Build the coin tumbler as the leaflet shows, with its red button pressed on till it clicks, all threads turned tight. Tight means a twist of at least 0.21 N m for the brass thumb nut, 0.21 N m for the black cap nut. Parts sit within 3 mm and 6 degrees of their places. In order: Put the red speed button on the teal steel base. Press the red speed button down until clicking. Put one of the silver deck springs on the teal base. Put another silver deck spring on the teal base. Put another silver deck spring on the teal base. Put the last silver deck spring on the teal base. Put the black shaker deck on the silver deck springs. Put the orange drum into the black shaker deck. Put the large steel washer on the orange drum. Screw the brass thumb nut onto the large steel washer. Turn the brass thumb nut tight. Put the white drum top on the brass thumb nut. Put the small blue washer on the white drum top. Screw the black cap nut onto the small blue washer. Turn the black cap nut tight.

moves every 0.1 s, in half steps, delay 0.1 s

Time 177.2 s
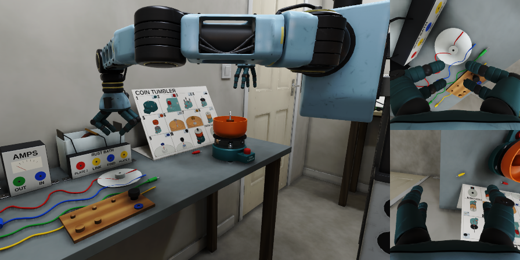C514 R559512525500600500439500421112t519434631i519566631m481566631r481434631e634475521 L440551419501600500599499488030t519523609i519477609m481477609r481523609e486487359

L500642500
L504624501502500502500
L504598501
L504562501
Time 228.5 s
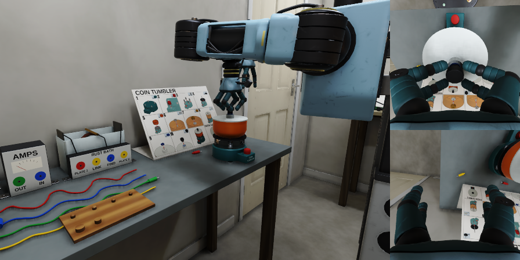C514 R559512525500600500439500421112t519434631i519566631m481566631r481434631e634474521 L534536470500600500425500434021t519519609i519481609m481481609r481519609e499479401

Lt500495500i500505500m500505500r500495500
hold
Lt500495500i500505500m500505500r500495500
Lt500495500i500505500m500505500r500495500
Lt500499500i500501500m500501500r500499500
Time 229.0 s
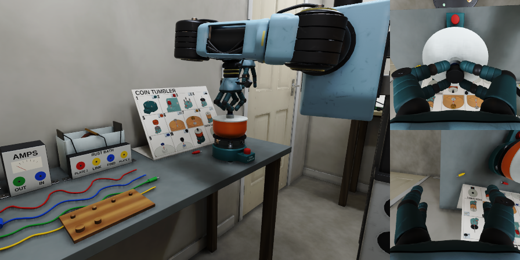C514 R559512525500600500439500421112t519434631i519566631m481566631r481434631e634474521 L534536470500600500425500434011t519514609i519486609m481486609r481514609e500480401

Lt500496497i500506496m500507496r500494496
L501500496500508500500t500492494i500512491m500512491r500488491
L501500496500548500500t500495497i500509495m500509495r500492495
L501500496500592500500t500496498i500507496m500506496r500494496
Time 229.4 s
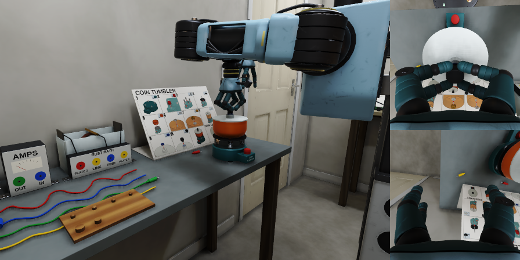C514 R559512525500600500439500421112t519434631i519566631m481566631r481434631e634474521 L534536470500600500423500436001t519509606i519491606m481492606r481509606e500480401

L501500496500626500500i500505497m500505497r500495497
L501502496502642500500i500506497m500506497r500494497
L500502498502648500500
L500502498502650500500
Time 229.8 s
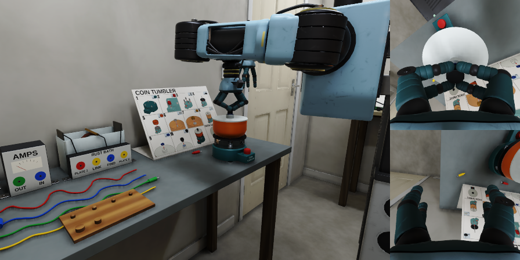C514 R559512525500600500439500421112t519434631i519566631m481566631r481434631e634474521 L534536470500600500400500498001t519509607i519492607m481492607r481509606e499481401

L498502498500650500500t500497499m500505497r500495497
L498502498500650502500i500505497m500504497r500495497
L498502498500650502500i500504498m500503498r500496498
L500504498502650500500t500498500r500497499
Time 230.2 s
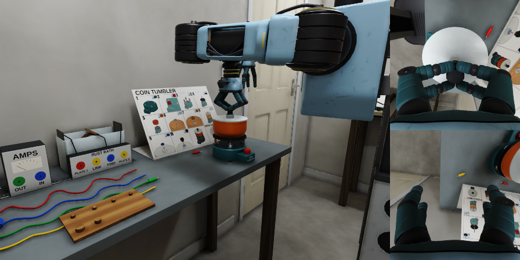C514 R559512525500600500439500421112t519434631i519566631m481566631r481434631e634474521 L534536470500600500432500573001t519509607i519492607m481492607r481509607e499481401

L500504498500650500500i500503499m500502499
L500504498500650500500t500499500i500502499r500498499
L500504498500650500500m500501500r500499500
L500504498502650500500t500500501i500501500
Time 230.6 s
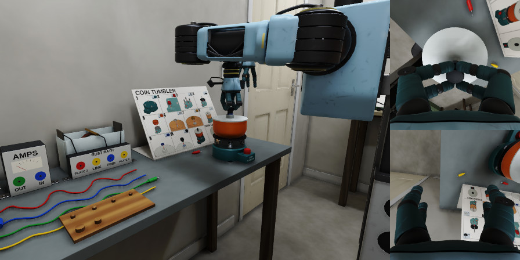C514 R559512525500600500439500421112t519434631i519566631m481566631r481434631e634474521 L534536470500600500510500600001t519509607i519491607m481492607r481509607e500482402

L500504498502650500500
L500504498502650500500m500501500
L500504498500650500500i500501500m500500501r500500501
L500504498500650500500
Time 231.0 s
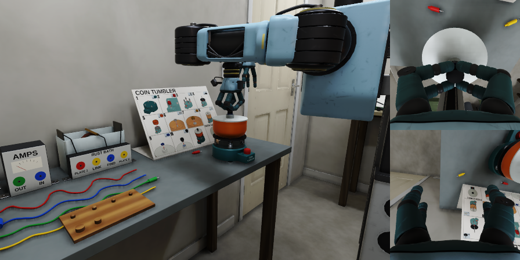C514 R559512525500600500439500421112t519434631i519566631m481566631r481434631e634474521 L534536470500600501581500559002t519509608i519491608m481492607r481509607e499483401

L500504498500650500500i500500501m500499501
L500504498500650500500t500500501r500501501
L501504496500650500500t500501501
L501504496500650500500
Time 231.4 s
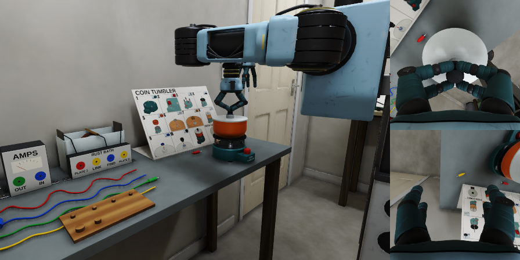C514 R559512525500600500439500421112t519434631i519566631m481566631r481434631e634474521 L534536470500600501598500479002t519509608i519491608m481491608r481509608e499483401

L501504496500650500500
L501504496500652500500
L501504496500652502500m500499501
L501504496500648502500
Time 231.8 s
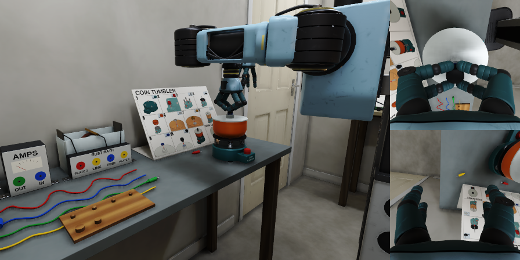C514 R559512525500600500439500421112t519434631i519566631m481566631r481434631e634474521 L534536470500600500549500413003t519510608i519491608m481491608r481510608e499484401

L501502496500628500500
L500502498500604500500
L500502498500566500500
L501502496500536500500
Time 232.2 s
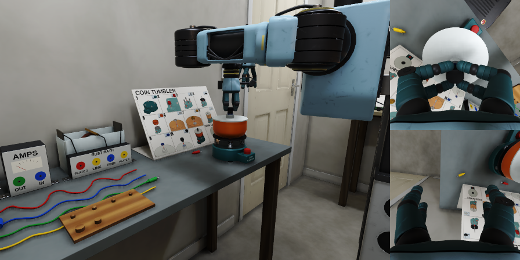C514 R559512525500600500439500421112t519434631i519566631m481566631r481434631e634474521 L534536470500600500481500402003t519510609i519491608m481491608r481510608e499484402

hold
hold
hold
hold
